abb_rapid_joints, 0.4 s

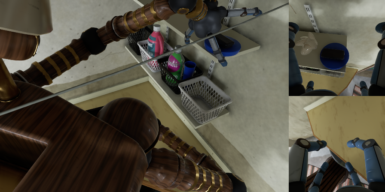R joints 75 57 -122 128 -134 53 -13, 504 -86 380, 27 53 -81, -17 -80 -58, 94, tips 0 -57 179, 57 0 179, 0 57 179, -56 0 179. L joints -19 96 -57 84 -138 93 6, 629 -427 1037, 66 -49 -56, -11 -81 58, 195, tips 0 137 159, 137 0 162, 0 -137 162, -137 0 162. Torso joints 764. Camera -179 -361 1395, 69 20 -69, 30 -95 2
T_ROB_R: MoveAbsJ [75.4,56.9,-121.8,127.8,-134.5,52.9,-13.0], vmax, fine, tool0;
T_ROB_R: g_MoveTo 93.7;
T_ROB_R: Set_thumb [0.0,-56.7,178.9];
T_ROB_R: Set_index [56.6,0.0,178.7];
T_ROB_R: Set_middle [0.0,56.6,178.7];
T_ROB_R: Set_ring [-56.5,0.0,178.7];
T_ROB_L: MoveAbsJ [-19.4,95.5,-57.4,83.8,-138.4,93.0,6.3], vmax, fine, tool0;
T_ROB_L: g_MoveTo 195.4;
T_ROB_L: Set_thumb [0.0,137.0,158.9];
T_ROB_L: Set_index [137.1,0.0,162.1];
T_ROB_L: Set_middle [0.0,-137.1,162.1];
T_ROB_L: Set_ring [-137.1,0.0,162.1];
Set_torso [764.1];

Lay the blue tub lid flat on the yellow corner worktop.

T_ROB_R: MoveAbsJ [75.4,56.9,-121.8,127.8,-134.5,52.9,-12.9], vmax, fine, tool0;
T_ROB_R: g_MoveTo 93.8;
T_ROB_R: Set_thumb [0.0,-57.2,178.8];
T_ROB_R: Set_index [56.8,0.0,179.0];
T_ROB_R: Set_middle [0.0,56.8,179.0];
T_ROB_R: Set_ring [-56.7,0.0,179.0];
T_ROB_L: MoveAbsJ [-22.3,95.6,-58.5,72.4,-139.6,85.5,1.2], vmax, fine, tool0;
T_ROB_L: Set_thumb [0.0,133.5,160.9];
T_ROB_L: Set_index [132.0,0.0,165.2];
T_ROB_L: Set_middle [0.0,-132.0,165.2];
T_ROB_L: Set_ring [-132.0,0.0,165.2];
